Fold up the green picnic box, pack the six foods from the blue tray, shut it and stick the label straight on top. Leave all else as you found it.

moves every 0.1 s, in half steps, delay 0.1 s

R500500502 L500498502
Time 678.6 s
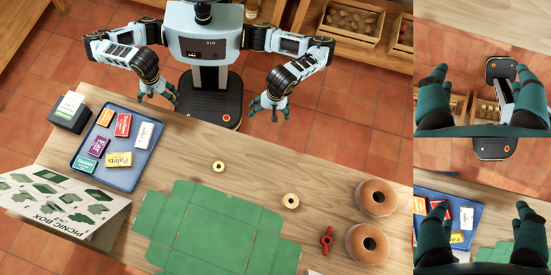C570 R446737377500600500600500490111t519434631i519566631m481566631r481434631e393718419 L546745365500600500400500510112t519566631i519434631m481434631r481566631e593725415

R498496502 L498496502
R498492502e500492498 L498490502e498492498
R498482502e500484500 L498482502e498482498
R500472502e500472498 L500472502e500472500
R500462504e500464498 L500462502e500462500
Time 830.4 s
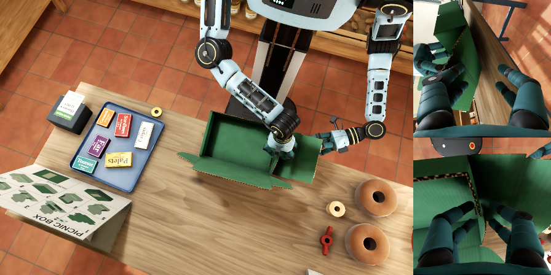C570 R553752331512599495592487463024t518480631i519520631m481520631r481480631e495691391 L584762335407534483533594505054t518534631i519463632m481466631r481534631e639709413

R357510562503500503500
R357524562
R375548555
R397572545
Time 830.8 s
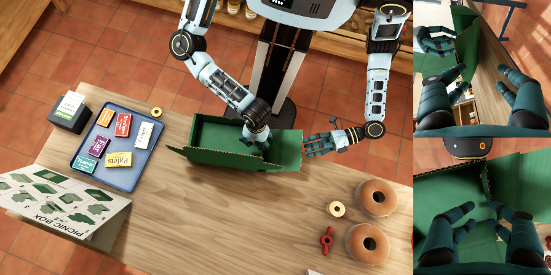C570 R531752340511599495592488463023t518480631i519520631m481520631r481480631e475692400 L583762335407534483533594504052t518534631i519466631m481466631r481534631e639709413

R426586532
R449586523
R471570515
R486548507
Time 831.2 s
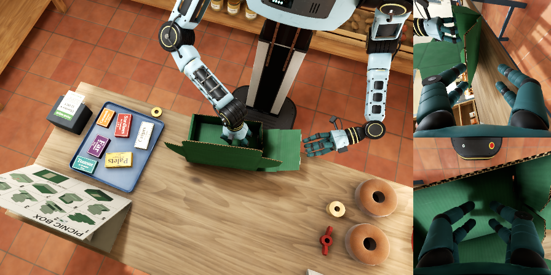C570 R517765346511599496592489463023t518480631i519520631m481520631r481480631e468694409 L584762335407534483533594504052t518534631i519466631m481466631r481534631e639709413

R495530504
R499520503
R499518503
R501518502t500499501
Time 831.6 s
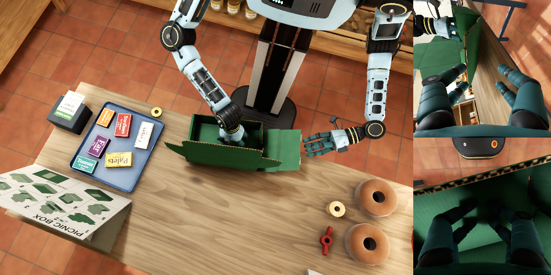C570 R515771346510599496592489463022t518481630i519520631m481520631r481482630e469695410 L584762335407534483533594504052t518534631i519466631m481466631r481534631e639709413

hold
Rt500497502r500497502
Rr500496502
hold
R501504502t500496502 L507502512
R500484500499500498500r500495502 L519506533
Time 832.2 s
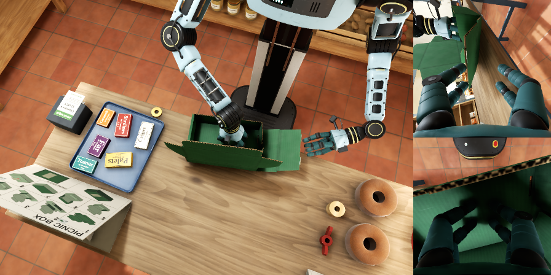C570 R515771346509600496592490463021t519482630i519520631m481520631r481482630e469695409 L584762335407534483533594504052t518534631i519466631m481466631r481534631e638709413

R478472500499494498500t500496502r500495502 L526514552501492502500
R443470496497484499500 L526524563498480505500
R411478497497474499500t500501500r500501500 L521536561496464508500
R389490494500470500500t500502499r500502499 L511544552494450513500
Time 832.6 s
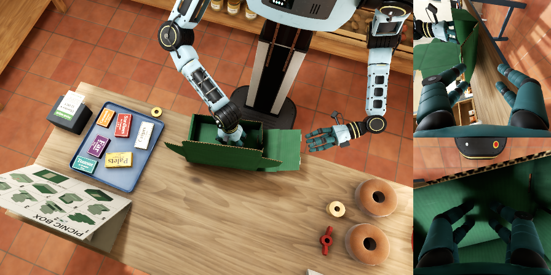C570 R512768345510599497594490466025t518478632i519520631m481520631r481478632e466694410 L587764341408533479532594506052t518534631i519466631m481466631r481534631e639708420

R393502493500472500500 L498550541494444513500
R414514494500478500500 L486552531494442513500
R445524497500484500500 L470544522495452510500
R474526499 L452528509496468508500
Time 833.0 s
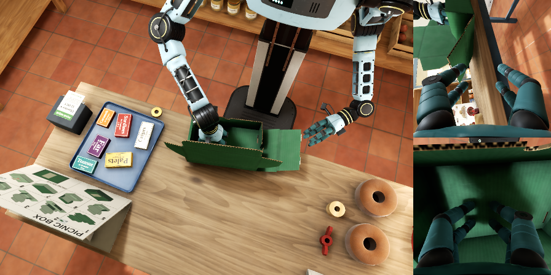C570 R495767345511599498598489482023t518480631i519520631m481520631r481480631e460690413 L588771348416525452523597511052t518534631i519466631m481466631r481534631e627707431

R492524501 L439514502
R500522500 L430506496e468502499
R503520501 L440502495e483502500
Le494502500
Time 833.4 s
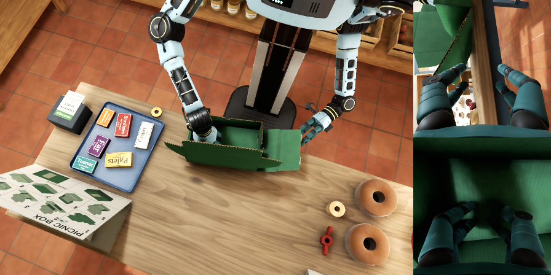C570 R491771344510599498598489485022t519481630i519520631m481520631r481481630e460690412 L579775349423521440518598512052t518534631i519466631m481466631r481534631e616707433

Rt500498501 L483500496
Rr500498502
Rt500497502
Rt500496502r500497502
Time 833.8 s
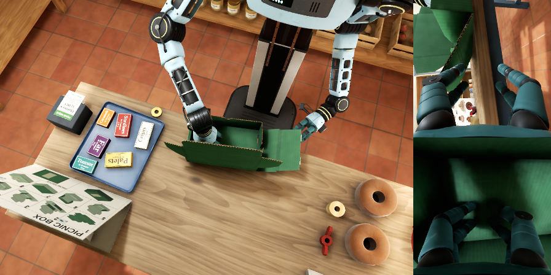C570 R491771344509600498598491485021t519482630i519520631m481520631r481482630e461690412 L574775349423521440518598512052t518534631i519466631m481466631r481534631e615707433

Rr500497502
Rt500496502
Rr500496502 L500502496
Rt500495503
Rr500496503 L500502496
L500502496
Rt500495502
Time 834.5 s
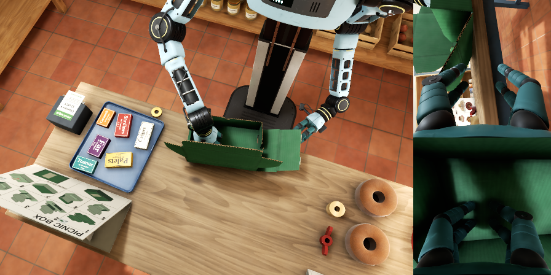C570 R491771344509600499599491485022t519481631i519520631m481520631r481481631e461690412 L575775348423521440518598512052t518534631i519466631m481466631r481534631e615707432

hold
Rt500495502
L497500497
Rr500496501 L489486498503502497500
L477468500505506496500
L467454502506512493500
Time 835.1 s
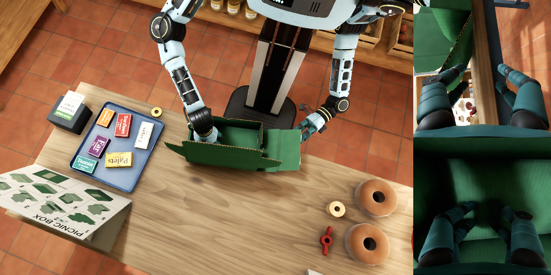C570 R491770344509600498598491485023t519481631i519520631m481520631r481481632e461690412 L574775348423522441518598512052t518534631i519466631m481466631r481534631e615707433

Rt500494501 L462448501505514492500
L458452501505520490500
L452458497507526489500
L446466492507532489500
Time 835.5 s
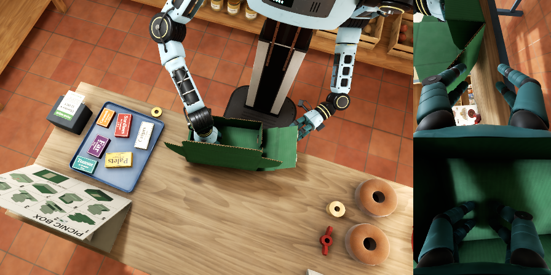C570 R491770344509600499599491485023t519480631i519520631m481520631r481480631e461690412 L569767349420528447524596514052t518534631i519466631m481466631r481534631e618705437

L445472489505534490500
L448476485503536490500
Rt500495502 L449476485503536490500
L449476485503536490500
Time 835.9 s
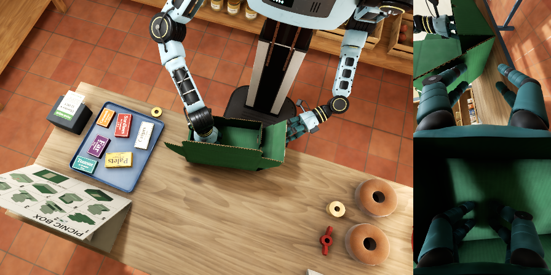C570 R492771344509600498598491485024t519480631i519520631m481520631r481480631e461690412 L560762348413534464532594511051t518534631i519467631m481466631r481534631e624707433

L451474484503536490500
Rr500498502 L451476484503536490500i500497500
L454476485503536490500
L465484487502526493500
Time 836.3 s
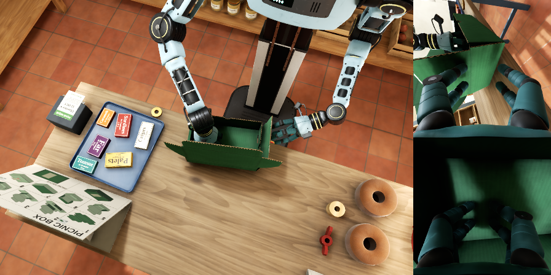C570 R491771344509600498598491485023t519480631i519520631m481520631r481480631e461690412 L552758346410539483539592505050t518534631i519468631m481466631r481534631e628710422

L480490492
L492498496501506497500i500497501
Li500496501
hold
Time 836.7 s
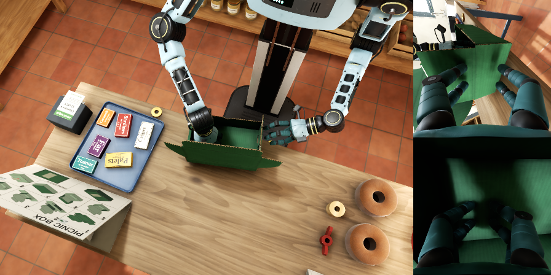C570 R491770344509600498598491485023t519480631i519520631m481520631r481480631e461690412 L548756345410542494542591501050t518534631i519468631m481466631r481534631e628712415

L496500500500500500500i500495501
L489496498500506496500
L477488496500520483500
L463482492499532468500
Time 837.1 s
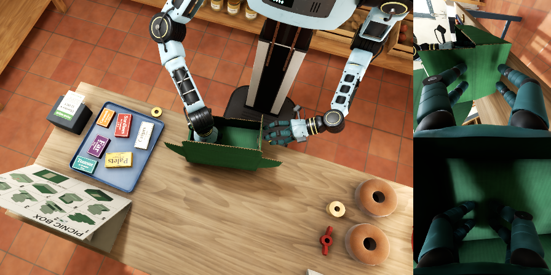C570 R491770344509600498598491485023t519480631i519520631m481520631r481480631e461690412 L548756345410543495543590501051t518534631i519467631m481466631r481534631e628712415

L454478492497534458500i500495500
L450480491497526452500
Rt499496502r500498501 L447486490495514446500
L449498489492506443500
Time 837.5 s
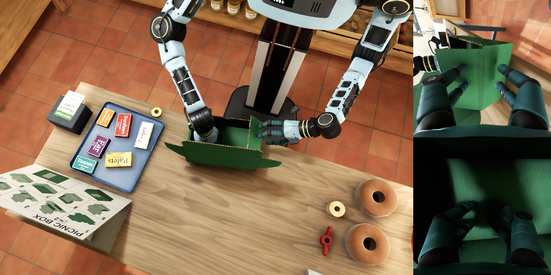C570 R492770344509600498598491485024t519480631i519520631m481520631r481480631e461690412 L542753345420559509559581491052t518534631i519465631m481466631r481534631e628714403

L456514486491500441500
Rr500498501 L468530484491498441500i500502500
L480540482491498441500i500503500
L487544481491498441500
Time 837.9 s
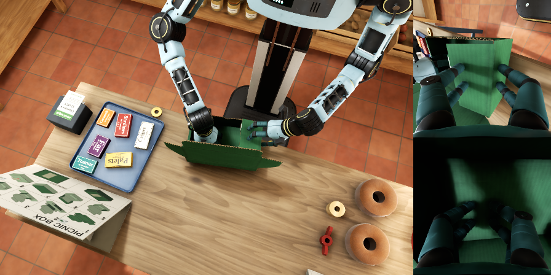C570 R491770344509600499598491485023t519481631i519520631m481520631r481480631e461690412 L536754343443582508581557487056t518534631i519462631m481466631r481534631e620714393

L489538483491500441500i500503500e434490454
L492532484490500440500i500503500e428486456
L493526488490500438500i500503500
L494520489490498446500
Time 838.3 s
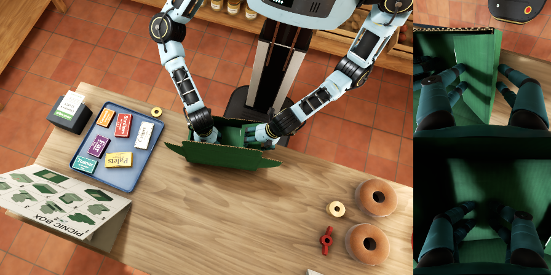C570 R491770344509600499598491485022t519481631i519520631m481520631r481481631e461690412 L535761341473596504595528485053t518534631i519465631m481465631r481534631e610713385

Rt500494502 Lm500501501
L499506496496500484500i500502500
L501502497498500494500
L501502497
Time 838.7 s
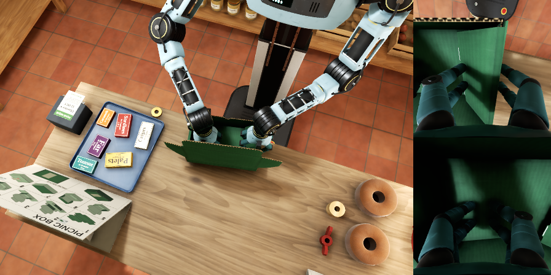C570 R491771344509600499598491485022t519481631i519520631m481520631r481481631e461690412 L534763340496600499599504485052t518534631i519466631m481466631r481534631e601710380

Rt500493502r500497501
Lt500495500i500501500r500495500
Rr500497501 L501504497t500497500i500502500m500502499r500498500
L505506496500500496500t500495499i500509499m500510498r500491499
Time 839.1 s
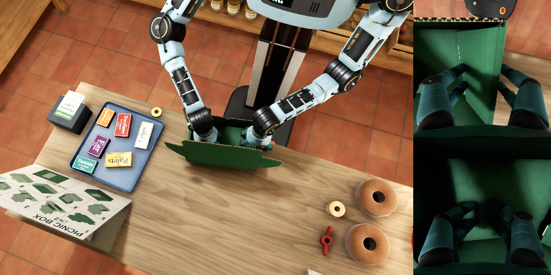C570 R491771344509600499598491485022t519481631i519520631m481520631r481481631e461690412 L534763340497600499599503485051t518533631i519466631m481466632r481533631e601710380

Rr500497502 L507508495
L506508493500500494500t500495499i500511498m500511498r500492498
Rt499493502r500496502 Lt500495500i500510499m500510499r500493499
Lt500495500i500509499
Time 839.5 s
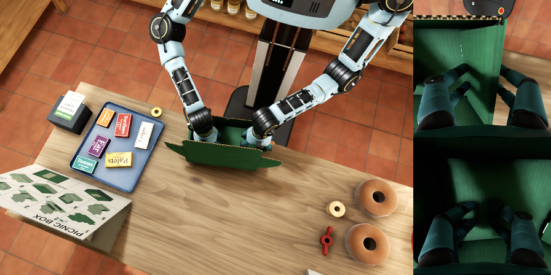C570 R491771344509600499598491485023t519481631i519520631m481520631r481481631e461690412 L535764339499600499599501485041t518528630i519471631m481472630r481526630e601710380

Lm500507499r500495499
Rt500492502 Lt500497500i500507499m500506499r500495499
Lt500494499i500510498m500510498r500491498
Lt500493499i500511498m500511498r500489498
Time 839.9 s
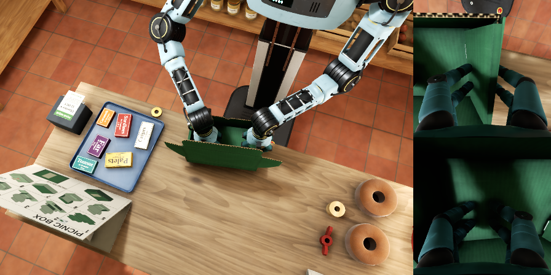C570 R491770344509600498598491485023t519481631i519520631m481520631r481480631e461690412 L535764339500600499599500485031t518524630i519477630m481477630r481523630e601710379

Lt500492498i500511497m500511497r500487497
Lt500492498i500509497m500509497r500488497
L496500500500500500500t500494498m500507498
Lt500497500i500501500m500501500r500494499
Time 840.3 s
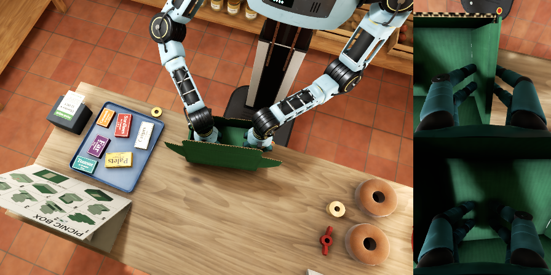C570 R492770344509600498598491485024t519480631i519520631m481520631r481479631e461690412 L536765339500600499599500485020t518520630i519484629m481484629r481519630e601710379

Rt499494502r500498501 Lt500495499i500503499m500503499r500490497
L497500499500500506500t500491497i500509497m500510497r500483494
L499500498502500510500t500487495i500514495m500514495r500479492
L501500497503500514500t500486495i500515494m500515494r500479491
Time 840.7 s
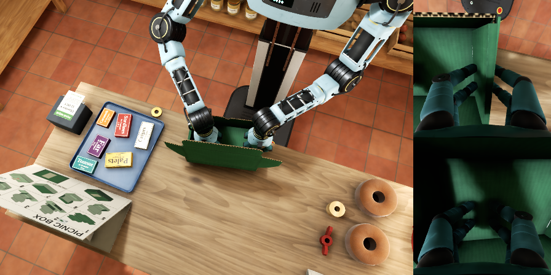C570 R492770344509600499598491485024t519480631i519520631m481520631r481480631e461690412 L536765339499600498599501485018t518519630i519485629m481485629r481518630e601710380

Rt500494502r500499501 L501500497503500514500i500516494m500516494r500478491
L501500497503502514500t500487495i500517493m500517493r500478490
Rt500495502 L502500499501502515500t500487495i500518492m500518492r500478490
L502500499501500515500t500487495i500518492m500519492r500477490
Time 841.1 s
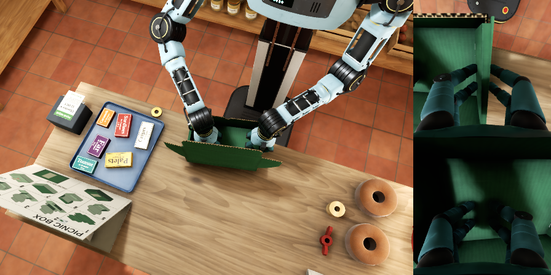C570 R492770344509600499598491485024t519480631i519520631m481520631r481480631e461690412 L537765339491600500598509485013t518516629i519486629m481486629r481515629e605711381

L502500499502500516500t500487495i500519491m500519491r500477489
Rr500499502 L502500499504500516500
L501498497503502514500t500486494i500517492m500518491r500476487
L499498498502500510500t500485494i500518491m500519490r500475486
